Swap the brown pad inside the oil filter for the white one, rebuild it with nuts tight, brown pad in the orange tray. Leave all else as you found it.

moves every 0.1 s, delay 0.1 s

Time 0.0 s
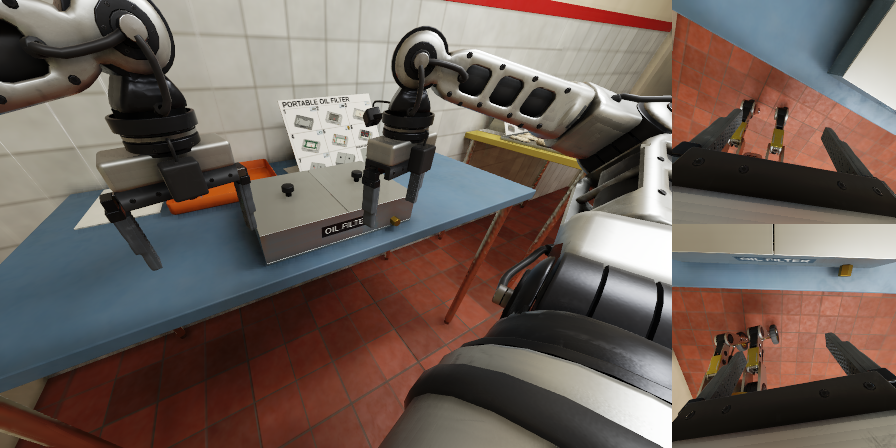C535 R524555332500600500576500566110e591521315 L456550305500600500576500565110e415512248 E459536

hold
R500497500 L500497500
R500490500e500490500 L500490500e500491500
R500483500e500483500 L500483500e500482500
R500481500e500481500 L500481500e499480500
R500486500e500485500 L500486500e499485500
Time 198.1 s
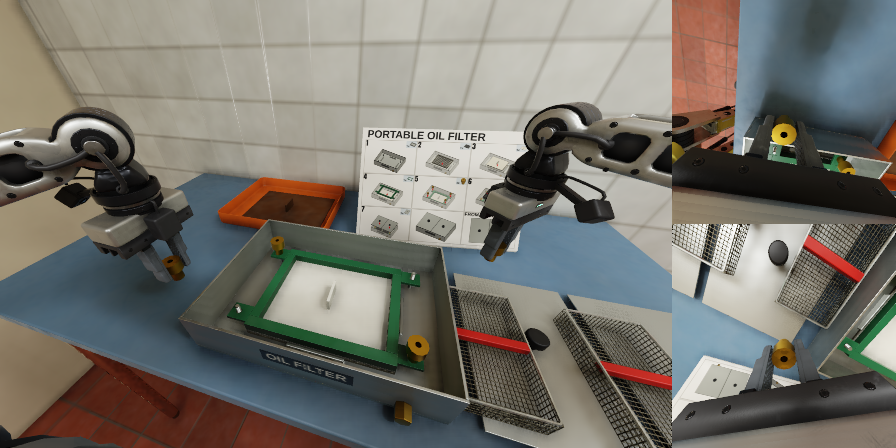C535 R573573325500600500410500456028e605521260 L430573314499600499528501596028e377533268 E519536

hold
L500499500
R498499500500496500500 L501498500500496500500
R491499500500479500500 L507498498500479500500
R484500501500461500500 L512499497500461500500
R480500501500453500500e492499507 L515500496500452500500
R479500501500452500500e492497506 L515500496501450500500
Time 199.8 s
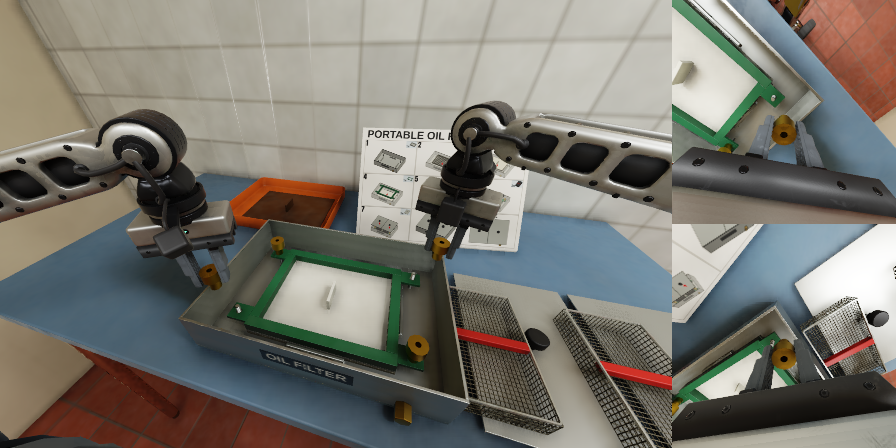C535 R548573325500600500581500442028e593524271 L449573308500600500403500475028e384534284 E519536

R484502501500454500500e493501503 L512503497500451500500e506491509
R488505500500458500500e493501504 L509505497499454500500
R494504500500475500500 L505502498500471500500
R498501500500492501500 L502501499500490500500
hold
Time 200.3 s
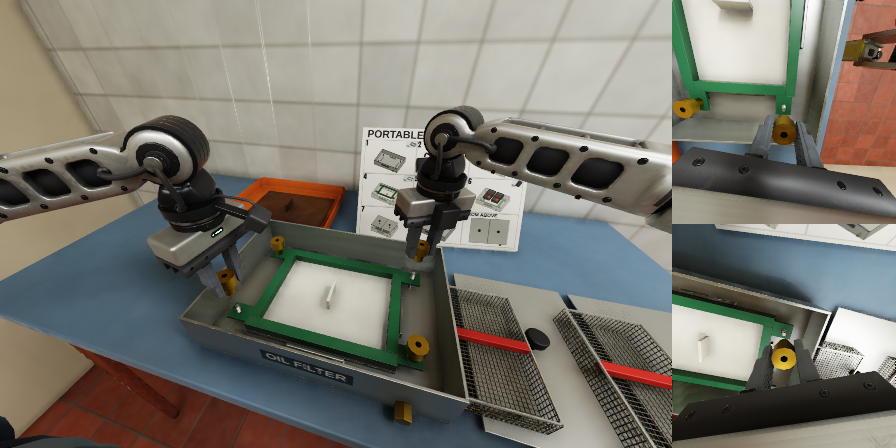C535 R539574326501600500597500522028e588524274 L456574307500600500460500408028e387532289 E519536

R500499500500500500500
hold
R500502500 L499502501
R501515499 L498515500
R501527499 L498527500
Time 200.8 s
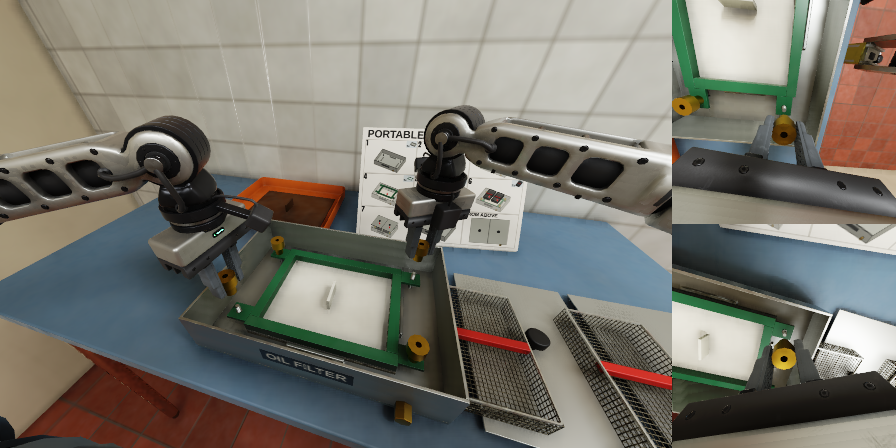C535 R539574326500600500597500523028e589525274 L456574307500600500461500408028e387532289 E519536

R500521499 L499520500
hold
L500500499
L500500500500499500500
L500500500
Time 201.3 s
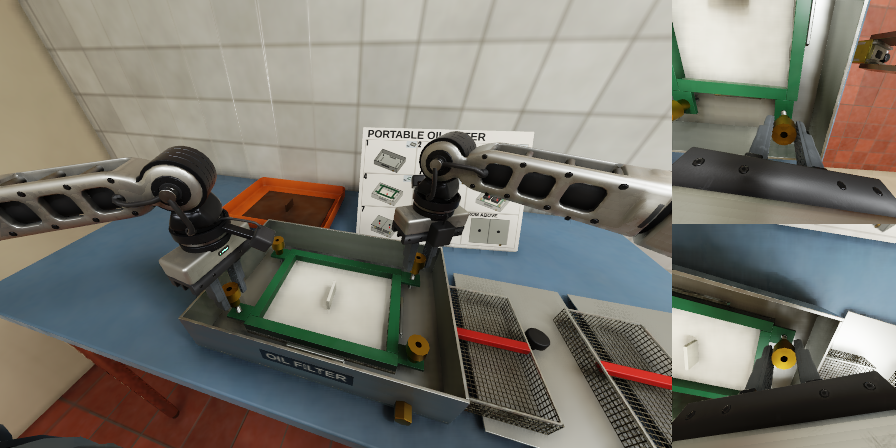C535 R539582325500600500597500523028e589529274 L455582307500600500461500408028e386534287 E519536

hold
hold
hold
R500502500 L500501500
R501504501 L500503500
R501505500 L500505499
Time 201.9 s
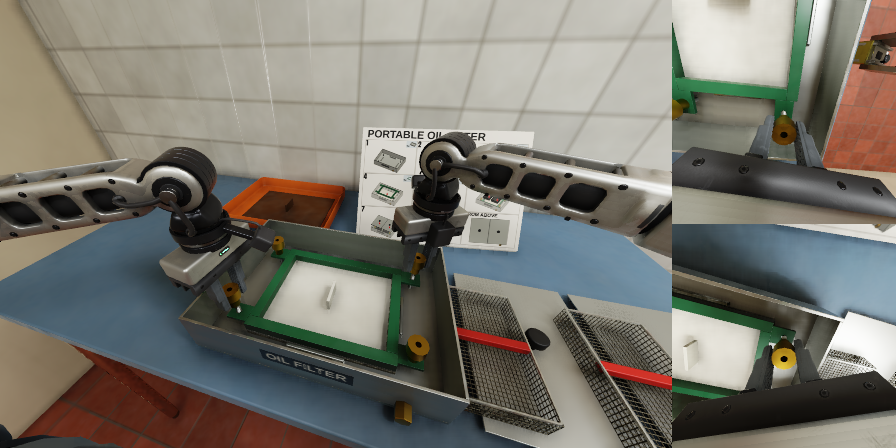C535 R539583326500600500597500523028e589529274 L455583307500600500462500408028e386534287 E519536

R500506500 L500506500
L500504500
hold
hold
R500500500 L500503501
L500502502
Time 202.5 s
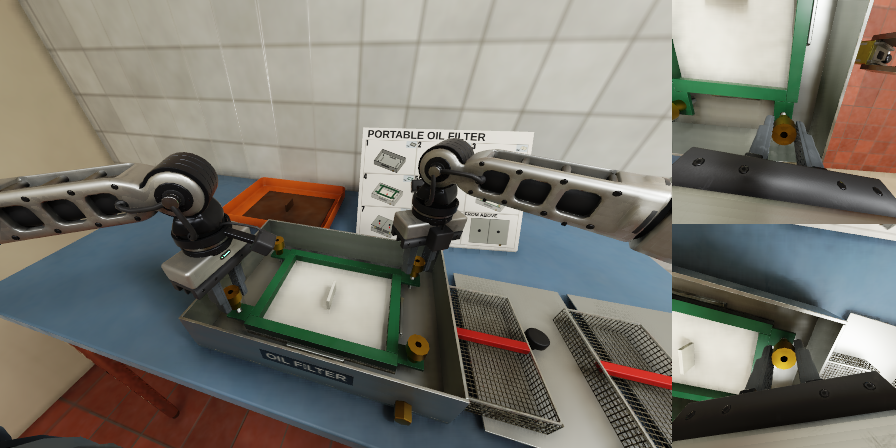C535 R539585326500600500597500523028e589530274 L455584307500600500462500408028e386534287 E519536

L499502501
hold
L499502498
hold
L501502498
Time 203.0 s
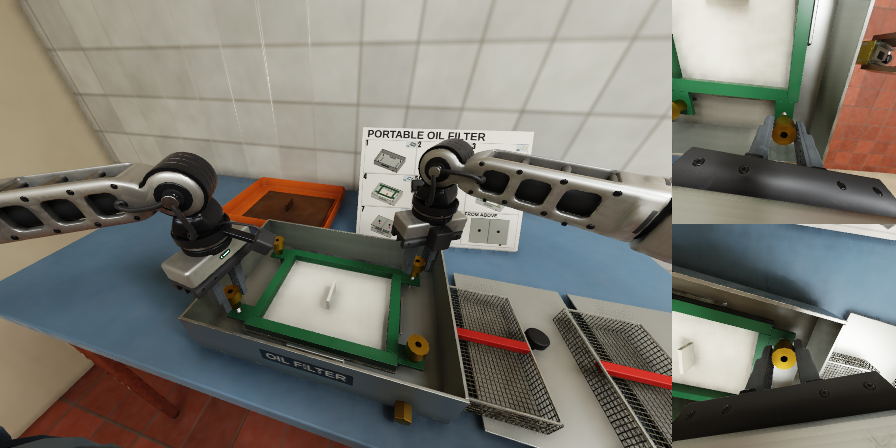C535 R539585326500600500597500523028e589530274 L455584307500600500462500408028e386534287 E519536

L502502498
L502502499
L501501500
L499500500
hold
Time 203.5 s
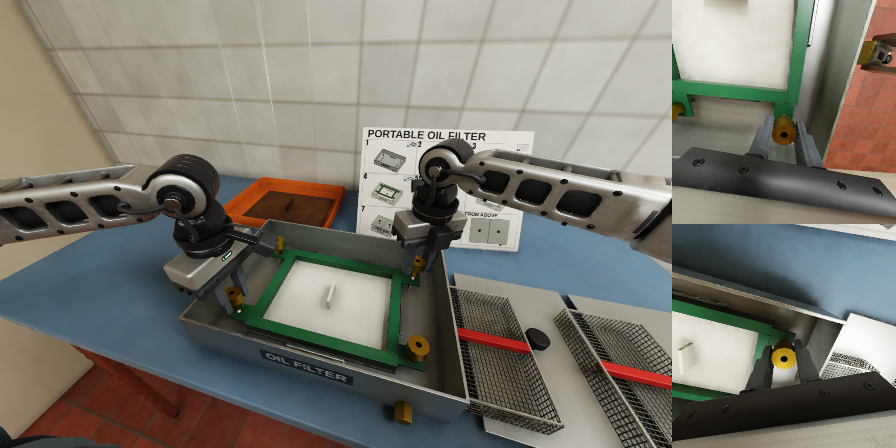C535 R539585326500600500597500523028e590530274 L456584307500600500462500408028e386534288 E519536

L499500500
hold
hold
R500504500 L499504500
R500507500500503500500 L499508500500504500500
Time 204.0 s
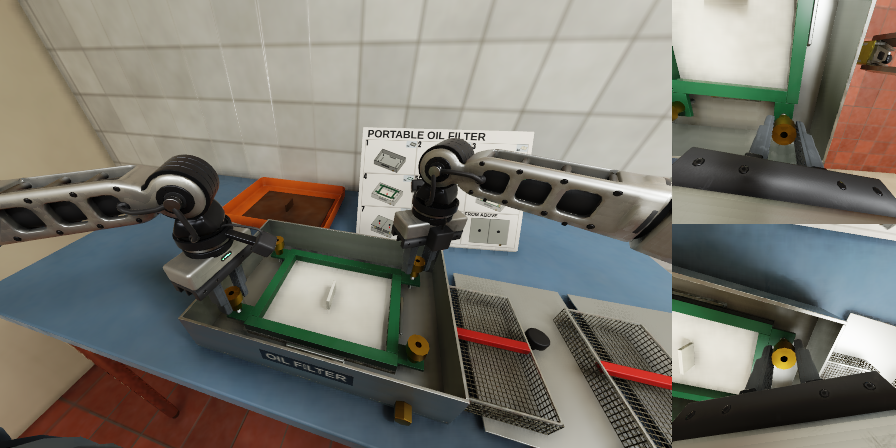C535 R539585326500600500597500523028e589530274 L455585307500600500462500408028e386534287 E519536

R500506500500523500500 L500506500500523500500
R500502500500544500500 L500502500500544500500
R500501500500553500500 L500501500500553500500
R500501500500554500500 L500501500500555501500
R500501500500554500500 L500501500500555500500e500498501
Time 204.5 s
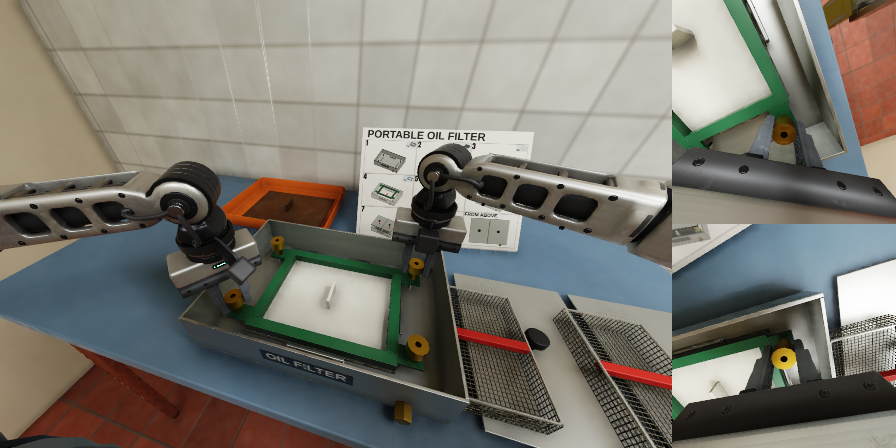C535 R539586326500600500591500460028e589531274 L456587307500600500414500450027e386535287 E519536

R500501500500555500500 L500501500500555500500
R500501500500555500500 L500501500500555500500
R500501501500554500500 L500501500500555500500
R500501501500554500500 L500501500500554500500
R500501501500555500500 L501501500500554500500
